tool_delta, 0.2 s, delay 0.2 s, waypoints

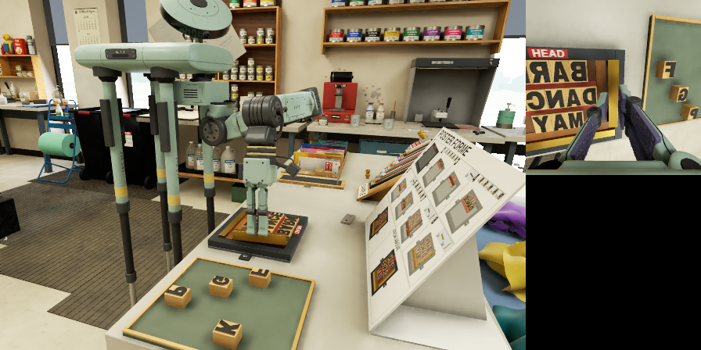R -2 312 642, -1 97 -23, -31 -22 -92, 16. Base. Camera 365, 0 29 96, 100 -2 0

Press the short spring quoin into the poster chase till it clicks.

R499498504501493500491 B500500500
